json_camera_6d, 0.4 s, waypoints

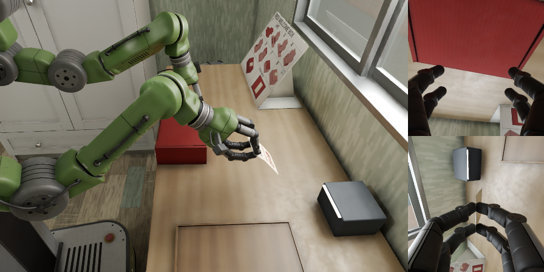R 115 27 651, 76 42 50, -64 64 43, 0, tips 18 -6 146, 18 6 145, -18 5 145, -18 -7 146. L -31 -109 895, 23 71 67, -20 -63 75, 94, tips 18 55 147, 18 -55 147, -18 -55 146, -18 55 146. Base. Camera 646, 0 -76 -65
{"right": {"position": [0.115, 0.027, 0.651], "rotation": [0.138, 0.643, -0.754, -0.637, 0.640, 0.430], "gripper": 0.000, "thumb": [0.018, -0.006, 0.146], "index": [0.018, 0.006, 0.145], "middle": [-0.018, 0.005, 0.145], "ring": [-0.018, -0.007, 0.146]}, "left": {"position": [-0.031, -0.109, 0.895], "rotation": [-0.951, 0.310, 0.003, -0.204, -0.633, 0.747], "gripper": 0.094, "thumb": [0.018, 0.055, 0.147], "index": [0.018, -0.055, 0.147], "middle": [-0.018, -0.055, 0.146], "ring": [-0.018, 0.055, 0.146]}, "base": [0.000, 0.000, 0.000]}

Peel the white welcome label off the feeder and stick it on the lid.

{"right": {"position": [0.021, 0.001, 0.692], "rotation": [0.185, 0.640, -0.746, -0.637, 0.656, 0.405], "gripper": 0.000, "thumb": [0.018, 0.003, 0.142], "index": [0.018, -0.004, 0.140], "middle": [-0.018, -0.004, 0.141], "ring": [-0.018, 0.005, 0.140]}, "left": {"position": [-0.031, -0.109, 0.895], "rotation": [-0.951, 0.310, 0.004, -0.204, -0.633, 0.746], "gripper": 0.095, "thumb": [0.018, 0.055, 0.147], "index": [0.018, -0.055, 0.147], "middle": [-0.018, -0.056, 0.146], "ring": [-0.018, 0.056, 0.146]}, "base": [0.000, 0.000, 0.000]}
